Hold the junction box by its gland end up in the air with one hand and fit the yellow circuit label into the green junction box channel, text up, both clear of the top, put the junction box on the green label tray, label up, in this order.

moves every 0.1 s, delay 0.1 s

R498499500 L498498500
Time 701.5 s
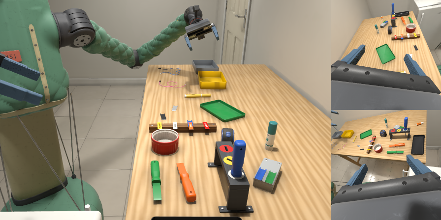C525 R435551382575555537539508408110e281574348 L541563549515542411407537502110e452610664

R498497500 L499496500
R499492500e503494500 L499491500e503491500
R499485500e503487500 L499485501e501484500
R498479501e502481500 L498479501e501479500
R498475501e503479499 L498475500e504477500
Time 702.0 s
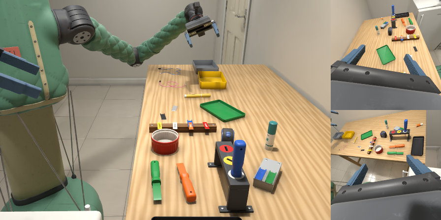C525 R435545382575555537539508408110e281568348 L541557549515542411407537502110e452605664

R498473500e504479499 L498473500e506476499
R499475500e504480499 L499474500e505477499
R499477500e503480500 L499477500e503477500
R498479500e502481500 L498478500e502478500
R498480500e502482500 L498479501e502479500
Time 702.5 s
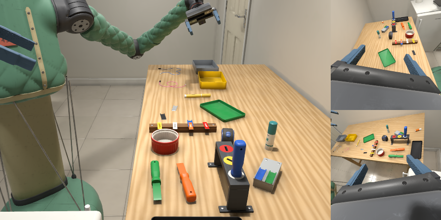C525 R435532382575555537539508408110e281556348 L541545549515543411407537502110e453593664

R498479500e502482500 L498479501e502479500
R498478500e503481500 L499478500e503478500
R498478501e503481500 L499478500e503478500
R499480501e503482500 L498479500e502479500
R499479500e502481500 L498478500e502478500
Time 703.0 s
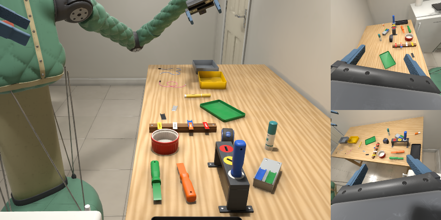C525 R436521382575555537539508408110e281545348 L541534549515542411407537502110e453582664

R498481500e501481500 L498481500e501478500
R498488500e500486501 L498487501e499483500
R498494500
hold
hold
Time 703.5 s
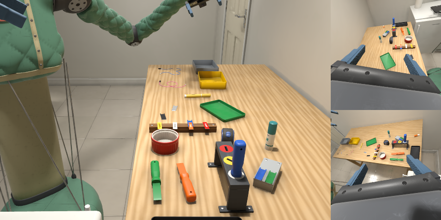C525 R435516382575555537539508408110e281539348 L541529549515542411407537502110e451576664

hold
hold
R502504506499498500460 L493511498502501500468
R506510511498496500460 L487526496504501500500
R510515515498493501460 L484538494505502500500e484504505
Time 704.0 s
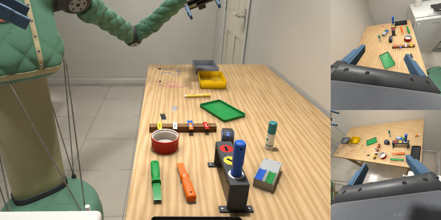C525 R437518384574555538542507409085e283540348 L539534548515545412407537504096e449577665

R513518519498492501460 L481545492506502501500e482503506
R515521521497491501461 L481548490506502501500e484502504
R515521522497491501500 L481548489507503501500e487500504
R514521521497491501500 L482546487507503501500e492498504
R514521522497491501500 L483547485507502501500e496496504
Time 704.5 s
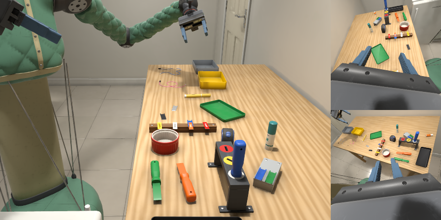C525 R446530395565559547556504417028e296546347 L529561542509556417407534512078e439578667

R515522522497490501500 L484547483507502500500e501495503
R515522522497490501500 L486545481507502500500e507494501
R516522522496491501500 L488545476507503501500e516493499
R515520521496491501500 L491542473506503501500e525491496
R515520521497491501500 L495538469506502501500
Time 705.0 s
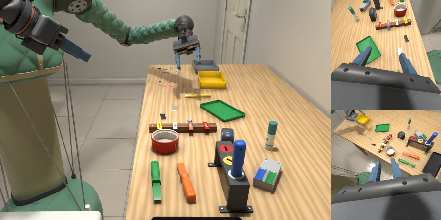C525 R455543407555564554570500429028e311552348 L523587530505565425407531521078e443576668

R515522523497491501500 L498535464507502501500
R515521522497491501500 L503528460507502500500
R515520521497491501500 L508522457507502500500
R514520521497491501500 L512515455507502501500
R513521520497491501500 L514508455506502501500e573465466
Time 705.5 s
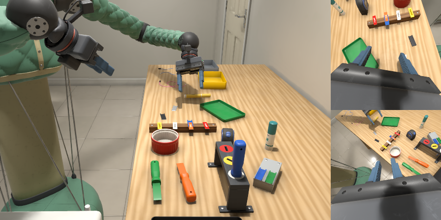C525 R464556420543568559582498443028e326557351 L527604507501575434408526528078e472567658

R512518518497492501500 L514503460506502500500
R510514515497494501500 L513499467505502500500
R508512514498494500500 L512496471504501500500
R506510512498495500500 L510495477503501500500
R504507509498497500500 L508495483502501500500
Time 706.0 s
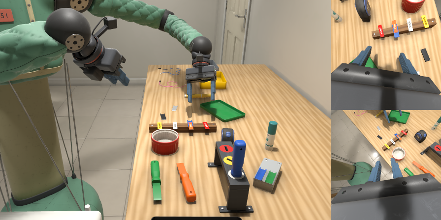C525 R471565428534572561589497454028e337560354 L534605489498581441409522534078e501547642

R503505507499497500500 L507495486502501500500
R503506507499497501500 L507495487502501500500
R504507507499497501500 L507496487502500500500e507524481
R504507508499497500500 L507496486502500500500e501543480
R505508509499496500500 L508496482502501500500e500555472
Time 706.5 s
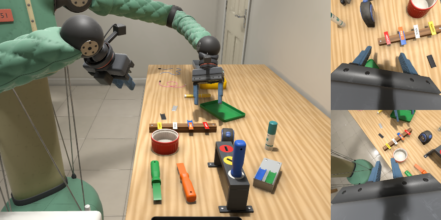C525 R473569432530573561591497459028e342561356 L539604481497583444409520536078e508549633

R507510510498495500500 L510495478503501500500e500561464
R508511511498495500500 L511495475504501500500e502557457
R508512512498495501500 L513494473504502500500e507541455
R508515512498494501500 L514493471504502500500e512528452
R510515514498493500500 L516492469504501500500
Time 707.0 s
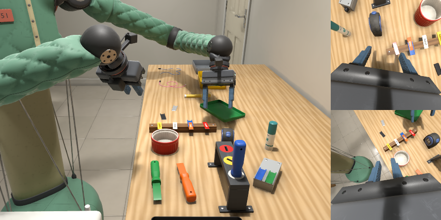C525 R479577438522575562595497469028e351563359 L547602466494587451410516540078e511572612

R511517516497493501500 L517492466505501500500
R512519518497492501500 L519492463506502501500
R512521518497491501500 L521492459506502501500
R513523518497491501500 L522492457506502500500
R513523519497491501500 L521493455506502500500e511507429
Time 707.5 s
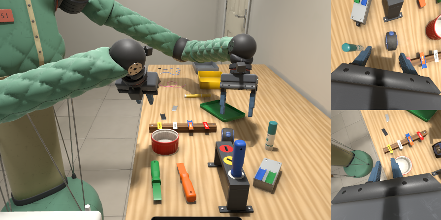C525 R486589448511579560599498485028e365565366 L559599445490591461411510545078e519578581

R513523519497491501500 L521495455506502500500e508504428
R513522518496492500500 L520497455506502500500e507498428
R511521517496492500500 L520499455507502500500e505493430
R509518515497493500500 L518501457506502500500e502491432
R508515511498494501500 L514503462505502499500
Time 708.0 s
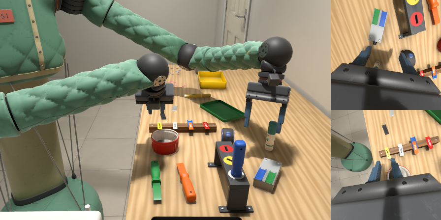C525 R493602457500582557600499501028e378567374 L571599420487595473413502550078e523575546

R505510508499496501500 L510504471504501499500
R502505506499498500500 L506503482503500499500
R500502503499499499500 L503501491501500499500
R500500502 L501500497
L500499499500500500500
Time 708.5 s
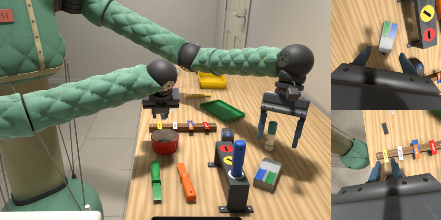C525 R495605460498583555600500505028e381568377 L575601410487597478414500551078e523572533

L499499499
R499499500
hold
hold
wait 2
R498498501
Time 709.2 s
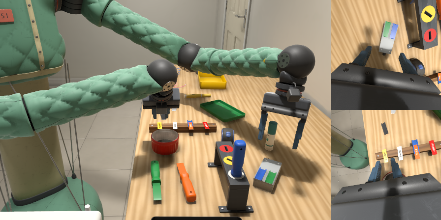C525 R495606460498583555600499505028e382568377 L575601410487597478414500551078e523572532

R497497501 L497496501
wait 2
R499498500
hold
R499500501 L498500500
R498508502500499500500 L498511500500501500500
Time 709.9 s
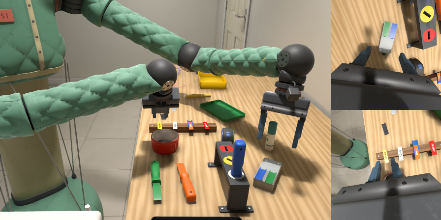C525 R495605460498583555600499505028e381568377 L574601410487597478414500551078e523572533

R497517504500498501500 L497524500
R497521505 L497532501500501500500
R498521505500499500500 L498535501e491514491
R498517504 L498528500e491512490
R498512504 L498519500e494508490
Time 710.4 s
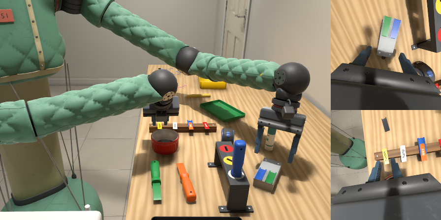C525 R495616462495583555600500508028e381573380 L574617410486597478415500553078e520578533

R498508503 L499511501
R498505502 L499506501
R499501501 L499502500
R499500501
L499499500
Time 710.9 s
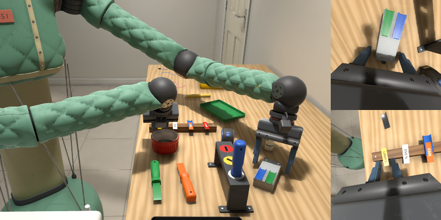C525 R494619463496583555600500507028e381574381 L574622410486597478415500552078e519579533

hold
hold
L498498501
hold
hold
R498499500500500500481 L499498500500500500460
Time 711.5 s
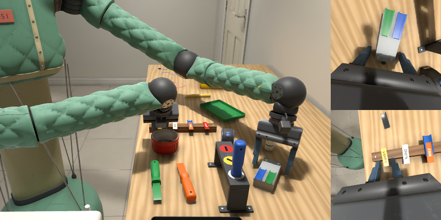C525 R494620463496583555600500507028e381574381 L574623410486597478415500552078e519579533

L499498500500500500460
L499498500500500500460
L499498500500500500460
L498498500500500499490
L498498501500500499490
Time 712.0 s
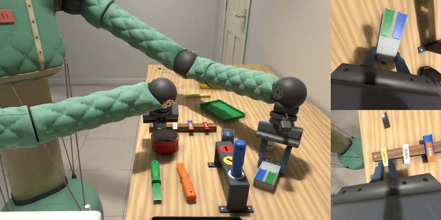C525 R494620463495583555600500507014e381574381 L574622410487597478415500552049e519579533

R500496500 L499496501500500500490
R501487497500501500500 L498486502
R503477492500503500500 L497474504
R509469483500506499500 L495463512500499500500
R516466473500509499500 L492457520500498500500
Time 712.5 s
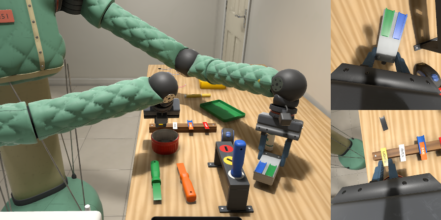C525 R497611459499583555600500503014e381570378 L573613412487597478414500552049e522577536

R521468466500511500500 L489460528500497500500e504496521
R524472463500511500500 L486465535500497501500e503499527
R525476462500511500500 L483472540500498501500e502500534
R527478461500511500500 L481477543500498501500
R528480461500511499500 L479482544500497501500
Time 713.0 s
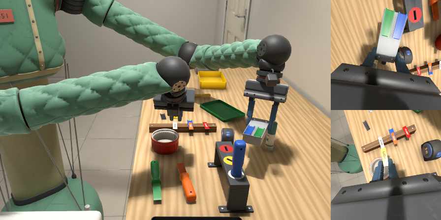C525 R511597439509583555598501482014e384561375 L565596432488597477412501548049e524575557

R528481462499511499500 L476487544500497501500
R529484464499511499500 L474491542500497500500
R531484467499510499500 L472495539e494501538
R529488478500509500500 L473498531500498501500
R525491490500507500500 L477501521
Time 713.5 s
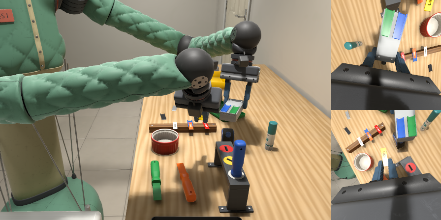C525 R528589421520583552593500463014e391553377 L552592452490597476410501543049e522573582

R517495498499505499500 L483502512501499501500
R508497504499503499500 L488502505
R502498504 L492500502
R500498503
L497498501
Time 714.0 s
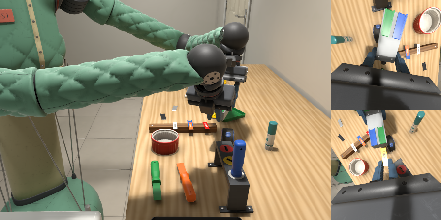C525 R534588421523583550591500459014e395551380 L546594456489597477409500542049e521572587

R499498502
hold
L499498501
hold
hold
hold
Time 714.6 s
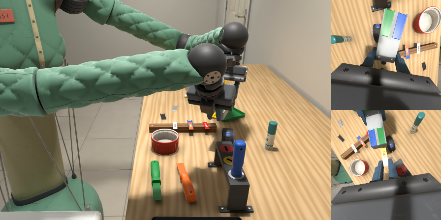C525 R534588422523583550591500459014e395551380 L546594456489597477409500542049e521572587

hold
R500503504501501500500
R502506508
R502504507
R501499504
R499498502
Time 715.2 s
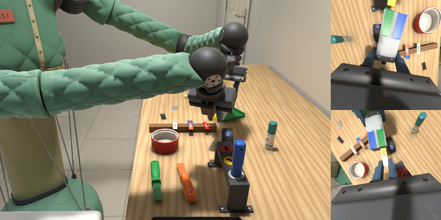C525 R535590424523583551591500458014e396552381 L546594456489597477409500542049e521572587

L498498500
hold
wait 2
R499498501
R499498502500499500500
R499498502
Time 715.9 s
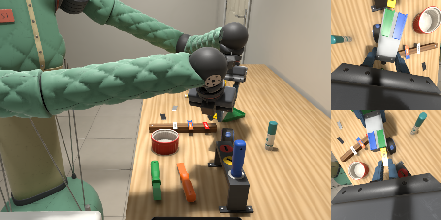C525 R535590425523583551591500458014e396552381 L546594456489597477409500542049e521572587

R499498502
R499498503
R500498503
hold
R499498501
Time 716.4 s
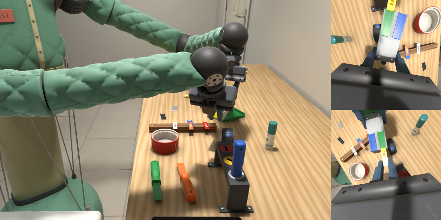C525 R536590426523583551591500459014e397552382 L546594456489597477409500542049e521572587

hold
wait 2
R501498506
R504498512
R505498513
R504498511
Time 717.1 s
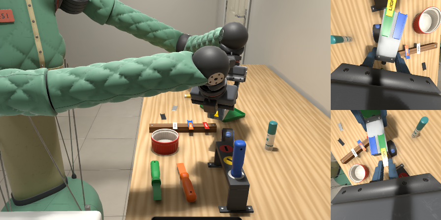C525 R537590429523583551591500459014e399552384 L546594456489597477409500542049e521572587

R501498507
R499498503500500500510
R499498501500500500508
R499498501
hold
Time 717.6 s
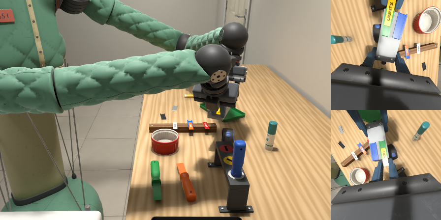C525 R539590432523583551591500459023e400552385 L546594456489597477409500542049e521572587

hold
hold
R496499495
R493500490
R492501488
R494501490
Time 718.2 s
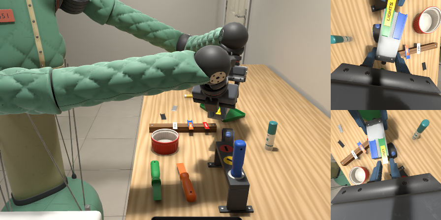C525 R537591429523583551591500459022e398552383 L546594456489597477409500542049e521572587

R497500493
R500499496
R502498500
R503497502
R503497504
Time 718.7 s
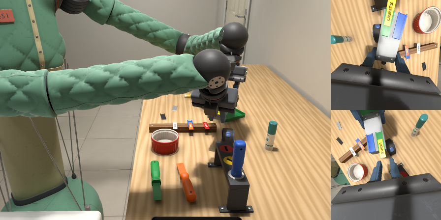C525 R537591426523583551591500459022e399552384 L546594456489597477409500542049e521572587

R502498505
R502498507
R502497507
R501497507
R501497506
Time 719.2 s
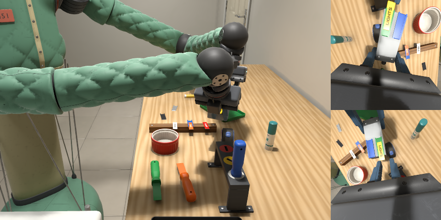C525 R539591430523583551591500459022e401552385 L546594456489597477409500542049e521572587

R501497505
R500498503
R499498502
R499498502
hold
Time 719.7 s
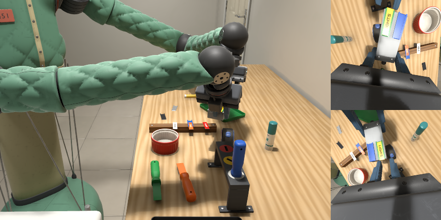C525 R540591431523583551591500459022e402551386 L546594456489597477409500542049e521572587

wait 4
R498498500
hold
R498498500
hold
hold
R494498491
R489498481500501499500 L499498502500499500500
R483497472500504499500 L499499512500495500500
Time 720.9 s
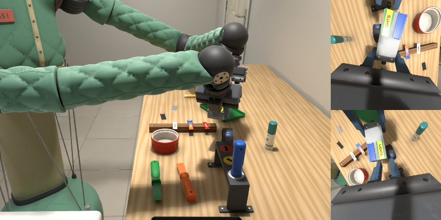C525 R539591429523583551591500459022e399552384 L546594456489597477409500542049e521572587

R480496468500506500523 L501501524499491500500
R481494472500506500500 L503502537499488500500
R483494477500505500500 L506504547500485500500e490485545
R488496486500503500500 L508506549500483500500
R493498491500502500500 L509507547500483500500
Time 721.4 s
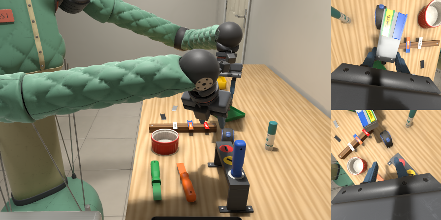C525 R530589414528583548587500450045e388552375 L548596474494596474402500521049e516563611

R496499495 L509507542500485500500
R497499496500501500500 L507506536500488500500
L506506533500489500500
R497498499 L505504529500490500500e497467520
L503503524500492500500e501460513
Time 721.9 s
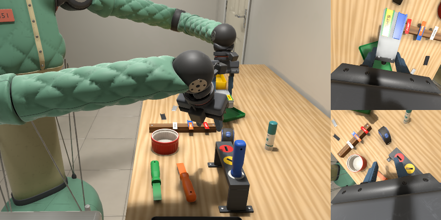C525 R529589412529583548586500449045e386552373 L553601495501596473400500496049e512540631

L502503522501493500500e504450508
R499498500 L502502523501493500500e505441503
L502502521500494500500
L502504521499493500500
L503505525499491500500
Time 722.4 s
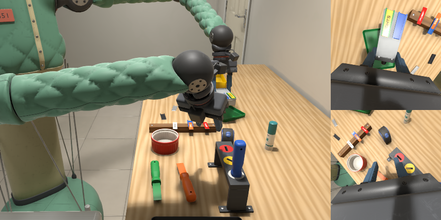C525 R529589412529583548586500449045e386552373 L555604506504597475402500482049e514500631

L501503521499493500500
L499501513500496500500
L499501508
L499499504500499499500
hold
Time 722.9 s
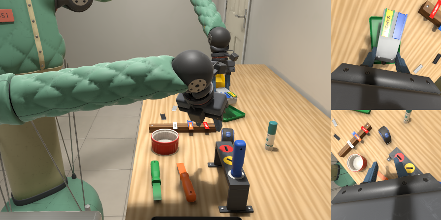C525 R529589412529583548586500449045e386552374 L556607514507597475404500473049e513487630

L498498501
hold
hold
L497508501500496500500
L496518501500493500500
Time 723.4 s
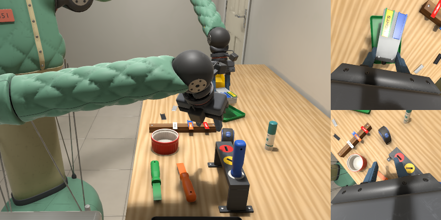C525 R529589412529583548586500449045e386552373 L556608514508596475405500470049e513489630

L496523502500493500500
L497522502500495500500
L497518501500497500500
L497512500
L498507501
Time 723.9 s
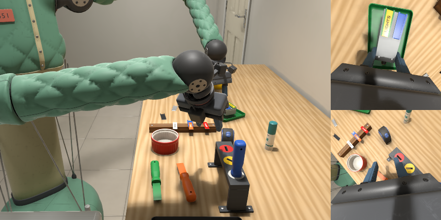C525 R529589412529583548586500449045e386552373 L555620515509597476407499463049e514501632

L498505501500500499500
hold
hold
hold
L499499501500500500519
hold
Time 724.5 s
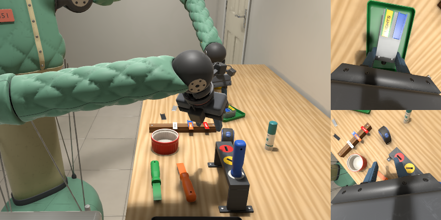C525 R529589412529583548586500449045e386552373 L555622515509597476407500463049e514504632

hold
hold
hold
hold
L498491501
L498481501
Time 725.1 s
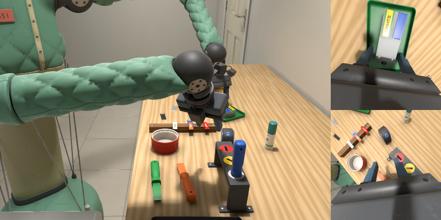C525 R529589412529583548586500449045e386552373 L555622515509597476407500462068e514503632

L498469501
L497459502
L498452503
L497452504
L497454504
